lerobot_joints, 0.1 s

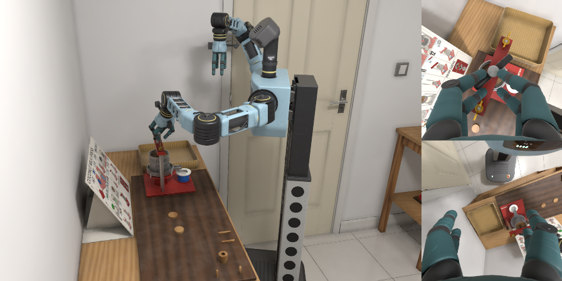R joints 152 43 -99 113 -35 104 163, 281 -130 526, 0 0 -100, 0 100 0, 112, tips 19 -66 131, 19 66 131, -19 66 131, -19 -66 131. L joints 86 53 -84 112 -97 65 -77, 514 111 282, 33 -37 -87, -74 -67 0, 17, tips 19 16 131, 19 -17 131, -19 -16 131, -19 17 131. Torso joints 775. Base. Camera 87 1698 967, 11 -91 -40, -99 -13 1
{"right_j1.pos": 151.7, "right_j2.pos": 43.3, "right_j3.pos": -98.7, "right_j4.pos": 112.9, "right_j5.pos": -35.2, "right_j6.pos": 103.5, "right_j7.pos": 163.0, "right_grip.pos": 100, "right_thumb_x.pos": 18.6, "right_thumb_y.pos": -65.8, "right_thumb_z.pos": 131.2, "right_index_x.pos": 18.6, "right_index_y.pos": 65.7, "right_index_z.pos": 131.2, "right_middle_x.pos": -18.6, "right_middle_y.pos": 65.7, "right_middle_z.pos": 131.2, "right_ring_x.pos": -18.6, "right_ring_y.pos": -65.7, "right_ring_z.pos": 131.2, "left_j1.pos": 86.3, "left_j2.pos": 52.9, "left_j3.pos": -83.6, "left_j4.pos": 112.3, "left_j5.pos": -97.1, "left_j6.pos": 64.8, "left_j7.pos": -77.5, "left_grip.pos": 15, "left_thumb_x.pos": 18.7, "left_thumb_y.pos": 16.4, "left_thumb_z.pos": 130.9, "left_index_x.pos": 18.6, "left_index_y.pos": -16.6, "left_index_z.pos": 130.7, "left_middle_x.pos": -18.6, "left_middle_y.pos": -15.8, "left_middle_z.pos": 130.8, "left_ring_x.pos": -18.6, "left_ring_y.pos": 16.8, "left_ring_z.pos": 131.3, "t1.pos": 774.5, "forward.pos": 0.0, "left.pos": 0.0, "turn_left.pos": 0.0}

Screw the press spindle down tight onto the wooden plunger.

{"right_j1.pos": 151.7, "right_j2.pos": 43.3, "right_j3.pos": -98.7, "right_j4.pos": 113.0, "right_j5.pos": -35.2, "right_j6.pos": 103.5, "right_j7.pos": 163.1, "right_grip.pos": 100, "right_thumb_x.pos": 18.6, "right_thumb_y.pos": -65.8, "right_thumb_z.pos": 131.2, "right_index_x.pos": 18.6, "right_index_y.pos": 65.7, "right_index_z.pos": 131.2, "right_middle_x.pos": -18.6, "right_middle_y.pos": 65.7, "right_middle_z.pos": 131.2, "right_ring_x.pos": -18.6, "right_ring_y.pos": -65.7, "right_ring_z.pos": 131.2, "left_j1.pos": 86.3, "left_j2.pos": 52.9, "left_j3.pos": -83.6, "left_j4.pos": 112.3, "left_j5.pos": -97.2, "left_j6.pos": 64.9, "left_j7.pos": -77.4, "left_grip.pos": 16, "left_thumb_x.pos": 18.8, "left_thumb_y.pos": 17.0, "left_thumb_z.pos": 131.4, "left_index_x.pos": 18.6, "left_index_y.pos": -16.9, "left_index_z.pos": 130.8, "left_middle_x.pos": -18.6, "left_middle_y.pos": -16.9, "left_middle_z.pos": 131.1, "left_ring_x.pos": -18.6, "left_ring_y.pos": 17.6, "left_ring_z.pos": 131.6, "t1.pos": 774.6, "forward.pos": 0.1, "left.pos": 0.0, "turn_left.pos": 0.0}
